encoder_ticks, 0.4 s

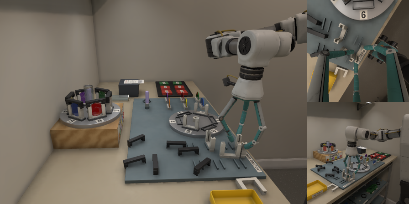R joints 77 28 -85 133 78 -98 -76, 400 5 59, 0 -1 -100, -100 3 0, 46, tips 0 -20 195, 32 10 198, -33 11 198. Torso joints 318. Base. Camera 679 570 414, -2 -93 -37, -100 2 0
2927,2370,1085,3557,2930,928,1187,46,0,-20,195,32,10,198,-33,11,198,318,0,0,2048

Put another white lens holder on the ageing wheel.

2933,2369,1092,3559,2941,924,1190,65,0,-38,200,33,23,200,-32,22,200,318,0,0,2048
